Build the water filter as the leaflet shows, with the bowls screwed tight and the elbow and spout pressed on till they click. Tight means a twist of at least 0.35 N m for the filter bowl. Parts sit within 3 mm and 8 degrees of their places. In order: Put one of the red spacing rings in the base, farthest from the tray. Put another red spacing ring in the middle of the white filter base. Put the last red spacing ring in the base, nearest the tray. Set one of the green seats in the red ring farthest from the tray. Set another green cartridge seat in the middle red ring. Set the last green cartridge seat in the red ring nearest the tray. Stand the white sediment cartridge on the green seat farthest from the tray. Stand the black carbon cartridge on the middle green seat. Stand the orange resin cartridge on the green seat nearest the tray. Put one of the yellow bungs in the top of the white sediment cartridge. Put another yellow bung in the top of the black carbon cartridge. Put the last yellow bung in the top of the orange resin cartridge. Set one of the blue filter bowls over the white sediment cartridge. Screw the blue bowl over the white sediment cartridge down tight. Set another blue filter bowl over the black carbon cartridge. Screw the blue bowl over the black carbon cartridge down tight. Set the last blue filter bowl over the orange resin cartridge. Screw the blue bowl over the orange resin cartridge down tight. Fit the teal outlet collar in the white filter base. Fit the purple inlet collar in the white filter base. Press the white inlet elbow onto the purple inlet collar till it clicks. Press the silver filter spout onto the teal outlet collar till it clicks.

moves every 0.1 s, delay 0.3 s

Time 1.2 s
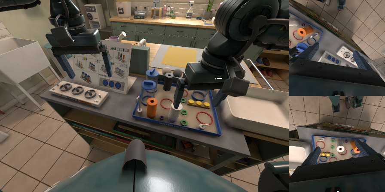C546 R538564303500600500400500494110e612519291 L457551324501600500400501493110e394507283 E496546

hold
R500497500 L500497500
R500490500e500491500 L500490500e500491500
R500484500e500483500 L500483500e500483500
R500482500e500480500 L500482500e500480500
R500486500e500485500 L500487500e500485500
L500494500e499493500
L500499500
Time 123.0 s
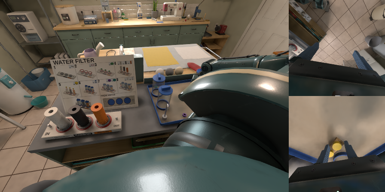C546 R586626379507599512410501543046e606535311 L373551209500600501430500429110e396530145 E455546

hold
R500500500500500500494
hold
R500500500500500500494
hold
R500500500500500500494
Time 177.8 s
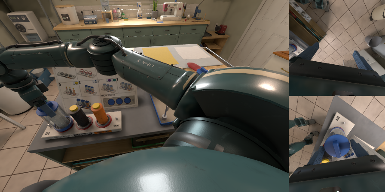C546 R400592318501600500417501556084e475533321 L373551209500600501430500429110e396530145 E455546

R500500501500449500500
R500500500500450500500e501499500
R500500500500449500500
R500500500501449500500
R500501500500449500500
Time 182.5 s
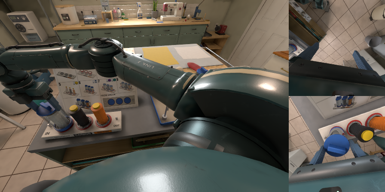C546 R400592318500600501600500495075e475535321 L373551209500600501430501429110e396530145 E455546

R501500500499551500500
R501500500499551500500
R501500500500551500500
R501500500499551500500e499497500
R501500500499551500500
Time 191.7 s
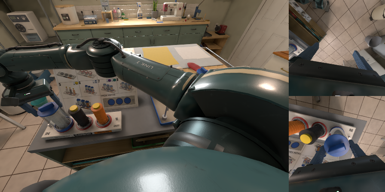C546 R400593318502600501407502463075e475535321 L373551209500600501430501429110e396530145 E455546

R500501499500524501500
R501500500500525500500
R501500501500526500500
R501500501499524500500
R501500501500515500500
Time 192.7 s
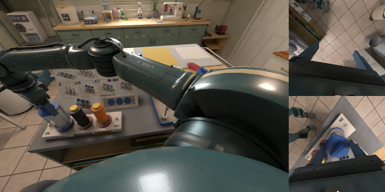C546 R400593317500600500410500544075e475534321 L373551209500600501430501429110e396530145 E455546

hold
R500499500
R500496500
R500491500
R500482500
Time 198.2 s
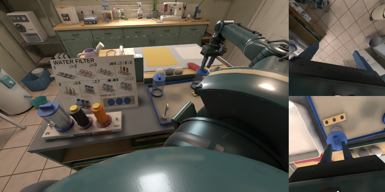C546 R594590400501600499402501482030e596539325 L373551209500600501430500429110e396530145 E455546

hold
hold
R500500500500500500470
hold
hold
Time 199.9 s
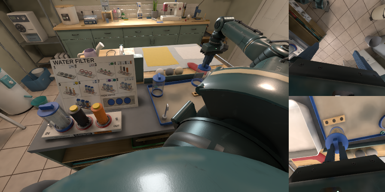C546 R591584398502600499403502476013e597539324 L373551209500600501430500429110e396530145 E455546

R457485472499487501500
R455489471500486500500
R455491472500486500500
R454491473499487501500
R453491473499487501500e494501507
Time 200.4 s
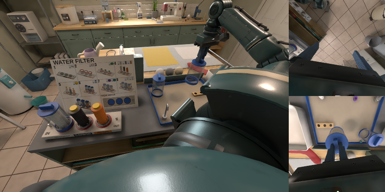C546 R572571385502600500410502457013e600541320 L373551209500600501430500429110e396530145 E455546

R453492473499486501500
R453492474499486500500
R453492474499486500500
R452491475500486501500
R452491475500487501500
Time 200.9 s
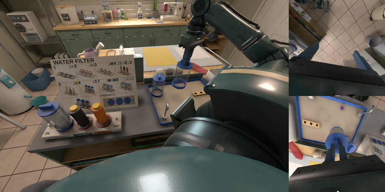C546 R548566370502600500423501436013e598541322 L373551209500600501430500429110e396530145 E455546

R452492476499487500500
R452492477499486500500
R451491477499486500500
R452491478500487500500e467483522
R452491478500487501500e463484521
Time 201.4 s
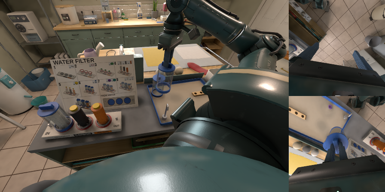C546 R520561356502600501444501417013e586535335 L373551209500600501430500429110e396530145 E455546

R452491479500487501500e460484519
R451492479499487500500
R452491481500487500500
R452491481500486501500
R451491482500486501500
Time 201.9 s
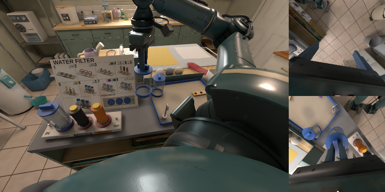C546 R493557344502600500466501406013e564526346 L373551209500600501430500429110e396530145 E455546

R451491482500487500500
R451492482500487500500e454481499
R451491483500487501500e456477494
R451490484501487501500e454481491
R450491485501487501500e452488489
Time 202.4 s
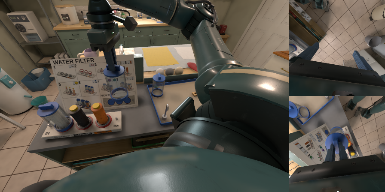C546 R469553335502600500489500401013e542520350 L373551209500600501430500429110e396530145 E455546

R450492486500487501500e452492486
R450493486500487501500e452494483
R450498486500487500500e453498480
R452504487500487500500e456500478
R465513492500491501500
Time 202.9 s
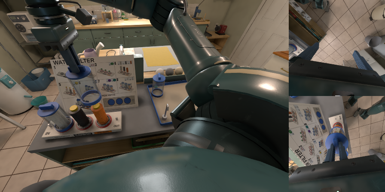C546 R440548325501600500516500401013e511511342 L373551209500600501430500429110e396530145 E455546

R480518496501495501500
R492513500
hold
R500500500
hold
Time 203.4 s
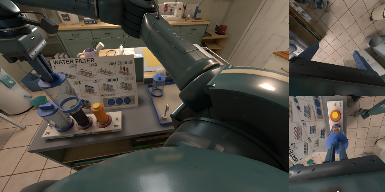C546 R424554321501600501530500405013e496513335 L373551209500600501430500429110e396530145 E455546

hold
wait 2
R500499501
hold
hold
R501500500
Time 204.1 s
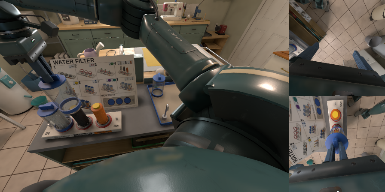C546 R424554321501600501530501405013e496514336 L373551209500600501430500429110e396530145 E455546

hold
R500505501
R498514502500499499500
R498528503
R499541502500500499500
R500548501e501522507
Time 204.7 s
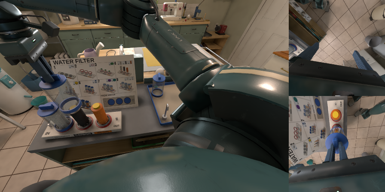C546 R424555321501600501530501405013e496514336 L373551209500600501430500429110e396530145 E455546

R500550500e501522506
R500543500e499520504
R500529500e499513502
R500514500
R500504500
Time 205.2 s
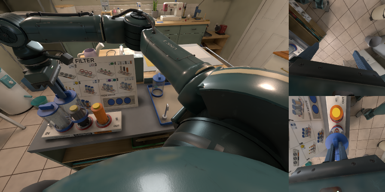C546 R423577322502600501531500405013e496525339 L373551209500600501430500429110e396530145 E455546

hold
hold
R501501499
R501502498499500501500
R501503499
R500503500
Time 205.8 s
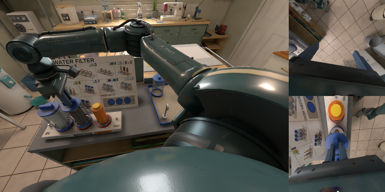C546 R423586322502600501531500405013e496528339 L373551209500600501430500429110e396530145 E455546

R500504501
R500505501500504500500
R500505501500520500500
R500505501500538500500
R500505501500547500500e500499500
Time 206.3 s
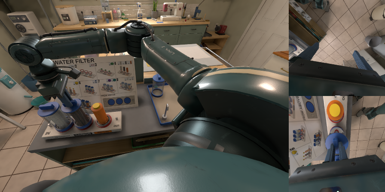C546 R424586322501600500531500405013e496529340 L373551209500600501430501429110e396530146 E455546

R500505501500549500500e500499500
R500505501500549500500e501497500
R500505501500549500500
R500505501500548500500
R500505501500548500500
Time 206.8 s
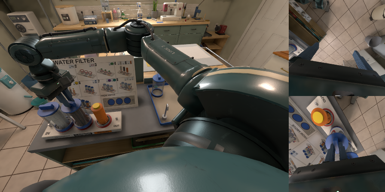C546 R423586321501600500459501409013e496528340 L373551209500600501430500429110e396530145 E455546

R500505501500549500500
R500505501500549500500e501497500
R500505501500549500500e499495499
R500505501500548500500e501497500
R500505501500548500500e500499500
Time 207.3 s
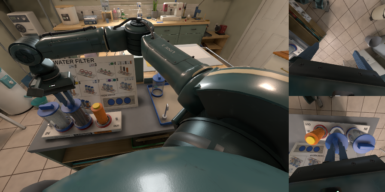C546 R423587321501600500403501476013e496527340 L373551209500600501430500429110e396530146 E455546

R500504501500549500500e500499500
R500504501500549500500e501498500
R500504501500545500500e499497499
R500502501500529500500
R500500501
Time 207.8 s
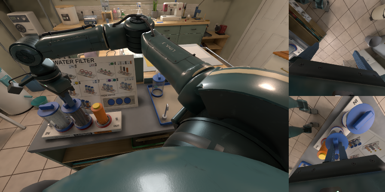C546 R424587321501600500415500553013e496525340 L373551209500600501430500429110e396530146 E455546

R500499501
R500499501500501500500
hold
hold
R500497501
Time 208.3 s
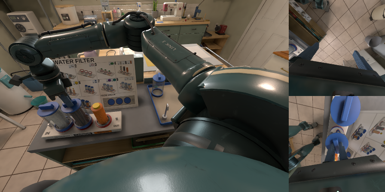C546 R424587321501600500445500584013e497524339 L373551209500600501430500429110e396530145 E455546

R500494501500497500500
R500494501500480500500
R500494501500462500500
R500494501500454500500e500500500
R500494501500452500500e498498499
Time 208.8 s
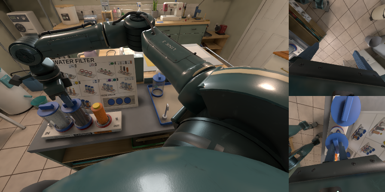C546 R424586321501600500441500581013e497524339 L373551209500600501430500429110e396530145 E455546

R500494500500452500500
R500495500500451500500
R500495501500452500500
R500495501500453500500e500501500
R500495501500452500500e499497499
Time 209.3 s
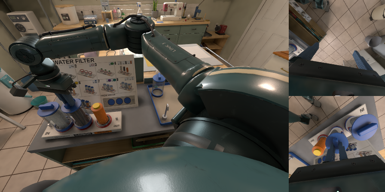C546 R424587321501600500400501508013e497526339 L373551209500600501430500429110e396530145 E455546

R500495500500451500500
R500495500500452500500
R500495500500452500500
R500495500500453500500e501500500
R500495500500452500500e501499500
